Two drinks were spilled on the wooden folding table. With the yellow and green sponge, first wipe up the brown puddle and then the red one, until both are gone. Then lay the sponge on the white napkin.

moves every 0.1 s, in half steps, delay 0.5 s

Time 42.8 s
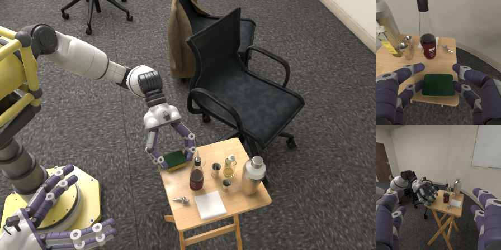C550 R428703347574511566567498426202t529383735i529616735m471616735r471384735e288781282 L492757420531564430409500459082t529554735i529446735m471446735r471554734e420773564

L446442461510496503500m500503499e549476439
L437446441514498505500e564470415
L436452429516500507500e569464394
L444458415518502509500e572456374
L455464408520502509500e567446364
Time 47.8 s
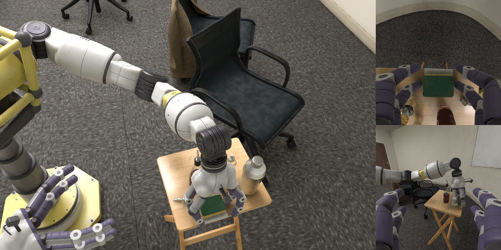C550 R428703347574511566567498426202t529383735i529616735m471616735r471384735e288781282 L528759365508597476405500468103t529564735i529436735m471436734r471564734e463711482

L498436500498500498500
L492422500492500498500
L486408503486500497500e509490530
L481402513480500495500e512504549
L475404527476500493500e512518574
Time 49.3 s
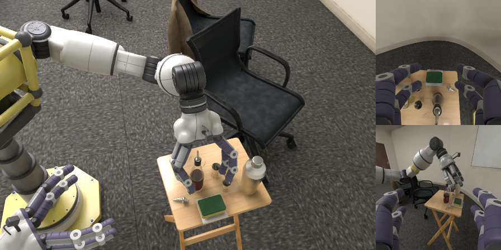C550 R428703347574511566567498426202t529383735i529616735m471616735r471384735e288781282 L518712374519583447406501467104t529565735i529435735m471435734r471566734e468712507

hold
hold
hold
hold
hold
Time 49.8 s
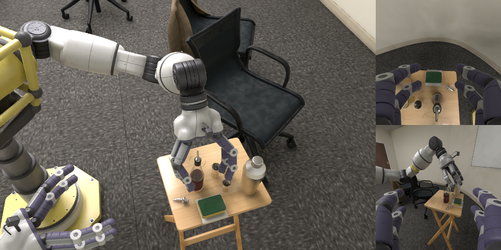C550 R428703347574511566567498426202t529383735i529616735m471616735r471384735e288781282 L518712374518582446405500468104t529565735i529435735m471435734r471566734e468712509

hold
hold
hold
hold
hold
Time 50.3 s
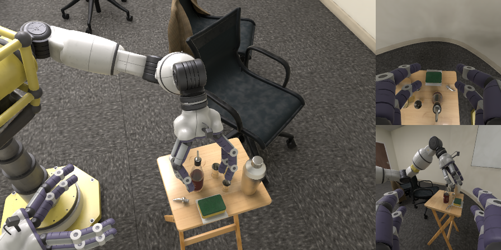C550 R428703347574511566567498426202t529383735i529616735m471616735r471384735e288781282 L518712374518582446405500468104t529565735i529435735m471435734r471566734e468712508

hold
hold
hold
hold
hold
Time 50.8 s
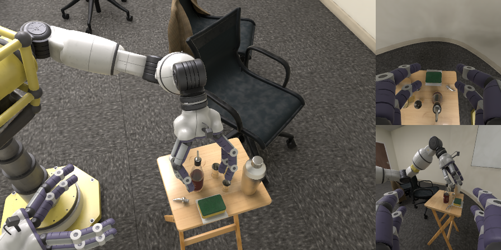C550 R428703347574511566567498426202t529383735i529616735m471616735r471384735e288781282 L518712374518582446405500468104t529565735i529435735m471435734r471566734e468712508

done
